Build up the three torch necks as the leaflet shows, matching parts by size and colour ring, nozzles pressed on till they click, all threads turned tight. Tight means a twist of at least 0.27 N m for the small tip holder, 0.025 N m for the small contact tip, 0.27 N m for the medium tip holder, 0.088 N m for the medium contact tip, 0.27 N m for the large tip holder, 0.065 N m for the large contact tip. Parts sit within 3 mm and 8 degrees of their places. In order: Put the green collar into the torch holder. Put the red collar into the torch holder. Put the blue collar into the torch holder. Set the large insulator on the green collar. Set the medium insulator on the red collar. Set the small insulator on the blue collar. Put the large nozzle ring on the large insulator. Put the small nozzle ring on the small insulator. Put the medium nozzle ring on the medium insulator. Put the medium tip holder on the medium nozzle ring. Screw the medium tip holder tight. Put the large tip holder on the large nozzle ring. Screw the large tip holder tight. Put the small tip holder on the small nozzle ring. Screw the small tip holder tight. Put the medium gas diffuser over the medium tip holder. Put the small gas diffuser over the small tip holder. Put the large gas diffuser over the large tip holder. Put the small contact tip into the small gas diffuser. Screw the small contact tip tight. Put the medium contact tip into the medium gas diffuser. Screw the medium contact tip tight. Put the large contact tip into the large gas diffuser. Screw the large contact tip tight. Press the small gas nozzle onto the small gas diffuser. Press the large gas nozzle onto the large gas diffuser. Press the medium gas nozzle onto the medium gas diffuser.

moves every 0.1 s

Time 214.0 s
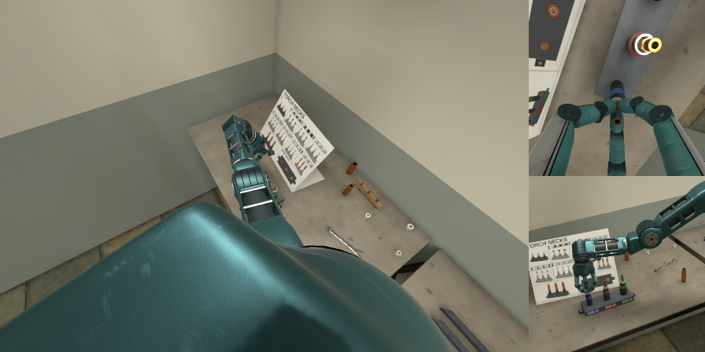C558 R489675380500600499408500462006t500489651i510506652m490506652e490609310

hold
Rt500520487i472484478m527485479
R500499500500502500500t500500499i499500500m501500500
Rt500499500i501500500m499500500
Rt500499500
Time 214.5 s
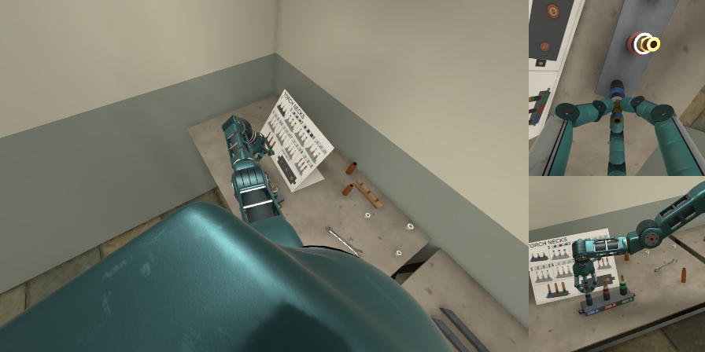C558 R489674380500600500407500463011t500487651i512507653m488507653e490609310

Rt500499499i500500499m499500499
Rt500498499i501500499m499501499
Rt500493500i506504499m495503499
Rt500493501i507504499m494504500
Rt500496502i505503500m496502501
